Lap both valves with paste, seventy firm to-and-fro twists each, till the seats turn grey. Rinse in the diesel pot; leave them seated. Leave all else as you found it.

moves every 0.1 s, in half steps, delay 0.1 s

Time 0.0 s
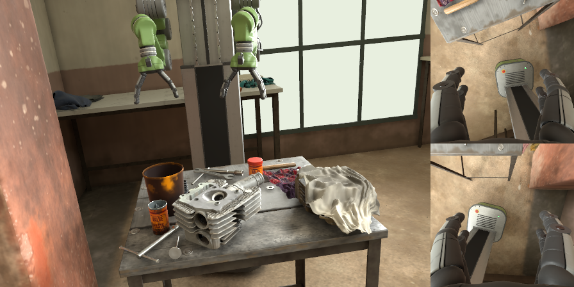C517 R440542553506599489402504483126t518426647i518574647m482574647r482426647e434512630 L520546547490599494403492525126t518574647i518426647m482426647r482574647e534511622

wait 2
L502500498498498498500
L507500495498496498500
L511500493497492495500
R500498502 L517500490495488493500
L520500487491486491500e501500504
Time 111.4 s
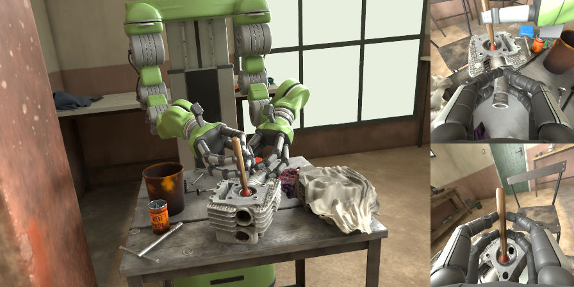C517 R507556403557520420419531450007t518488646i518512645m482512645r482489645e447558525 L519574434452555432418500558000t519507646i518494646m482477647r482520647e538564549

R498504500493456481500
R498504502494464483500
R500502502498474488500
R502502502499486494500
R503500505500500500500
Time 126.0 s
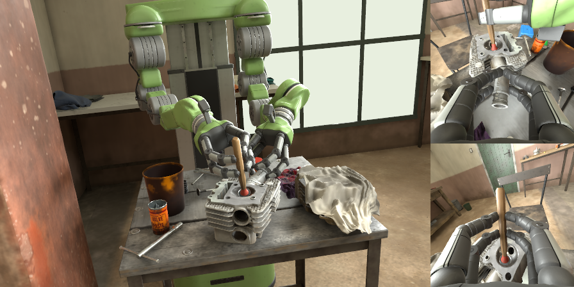C517 R507556403538526411408525468007t518488646i518512646m482513646r482490645e451549528 L519573434452556432418500558000t519507646i518494646m482477647r482520647e538564549

R508504501504544513500
R508504501503536510500
R506502501501526508500
hold
R504504501499500496500
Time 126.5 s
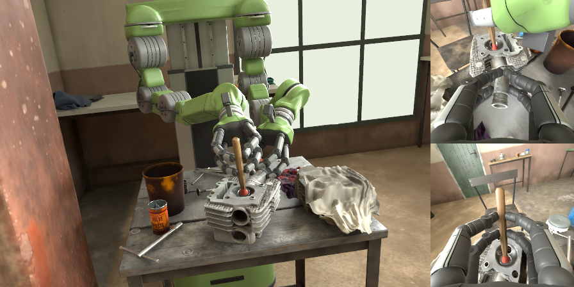C517 R507556403502532405401512502007t518489646i518512646m482513646r482490645e461547524 L519573434452556432418500558000t519507646i518494646m482477647r482520647e538564549

R500504502497488492500
R498504502496476487500
R498506502496464483500
R498506502495456481500
R496506501495454481500
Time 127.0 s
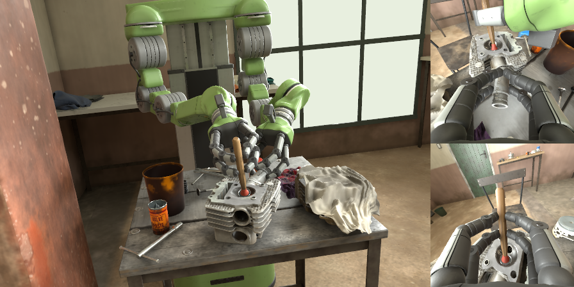C517 R507556403519530407403519487007t518488646i518512646m482513646r482490645e456548526 L519573434452556432418500558000t519507646i518494646m482477647r482520647e538564549

R496506501495458481500
R496506499495462481500
R496508499495460481500
R496508499495454481500
R498506500493450479500
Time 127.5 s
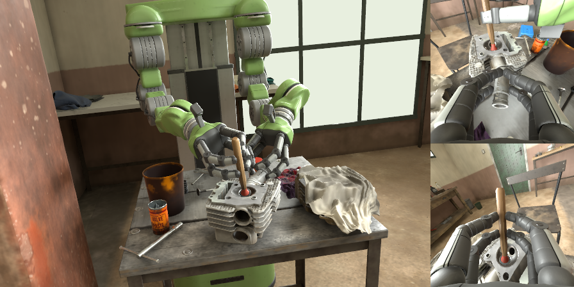C517 R507556403553522418417531454007t518489646i518512646m482513646r482490645e447551526 L519573434452556432418500558000t519507646i518494646m482477647r482520647e538564549

R500506500493454481500
R500504500494464485500
R500502502497474490500
R502502502499484492500
R503502505500498498500
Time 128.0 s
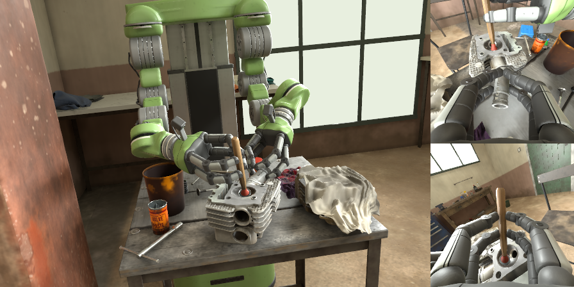C517 R506556403583507445447538424007t518489646i518512646m482513646r482490645e443555514 L519574434452556432418500558000t519507646i518494646m482477647r482520647e538564549

R505502505501512504500
R507502507503524508500
R509502507505534511500
R509504505506542515500
R509504505506548517500
